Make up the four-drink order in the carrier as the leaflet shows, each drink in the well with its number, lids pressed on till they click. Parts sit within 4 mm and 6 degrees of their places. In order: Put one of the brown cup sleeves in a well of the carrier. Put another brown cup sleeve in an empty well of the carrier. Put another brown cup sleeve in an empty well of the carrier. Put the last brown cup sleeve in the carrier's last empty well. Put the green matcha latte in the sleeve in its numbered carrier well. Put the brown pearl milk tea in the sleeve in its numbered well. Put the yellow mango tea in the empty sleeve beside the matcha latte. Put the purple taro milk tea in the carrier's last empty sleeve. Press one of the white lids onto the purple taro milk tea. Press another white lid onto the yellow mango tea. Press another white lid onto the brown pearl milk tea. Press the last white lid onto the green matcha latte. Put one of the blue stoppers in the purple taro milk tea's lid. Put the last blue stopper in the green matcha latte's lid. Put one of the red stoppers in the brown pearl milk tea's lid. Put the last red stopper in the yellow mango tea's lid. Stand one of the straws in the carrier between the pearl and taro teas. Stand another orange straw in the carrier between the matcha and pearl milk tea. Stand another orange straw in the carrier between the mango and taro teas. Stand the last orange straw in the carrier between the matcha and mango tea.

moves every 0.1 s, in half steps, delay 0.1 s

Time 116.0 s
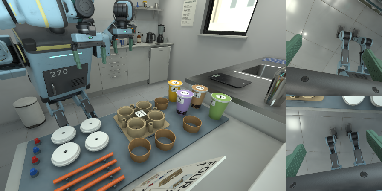C528 R443538394500600500432500426110e380496349 L469536461499600500433500426110e468481538

hold
B501501499
B503505498
B506509496
B509514493
B512518491
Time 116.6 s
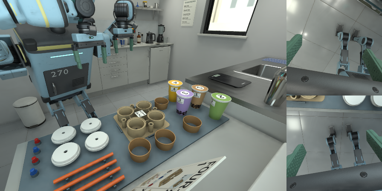C528 R444538393501600500432500427110e382496350 L469536460499600500433500426110e471481538

B514522489
B517526488
B519530486
B521532485
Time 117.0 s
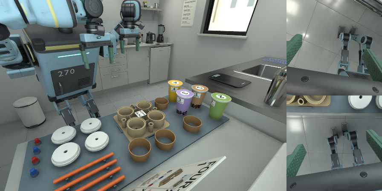C528 R451538394501600500430500429110e389496352 L479536460499600500430500428110e483481537

B522534483
B523535483
B524537482
B525538482
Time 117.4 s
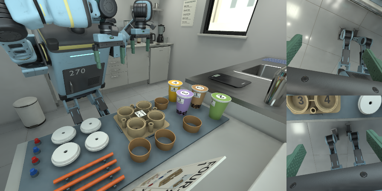C528 R466538394501600500426500432110e400496355 L497536458499600500427500432110e504481535

B525537482
B524537482
B523536482
B522534483
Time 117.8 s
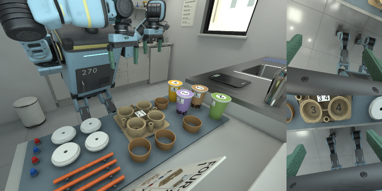C528 R481538393500600500423500436110e413496358 L516536456499600500423500436110e526481532

B521531485
B519529486
B517526488
B514522489
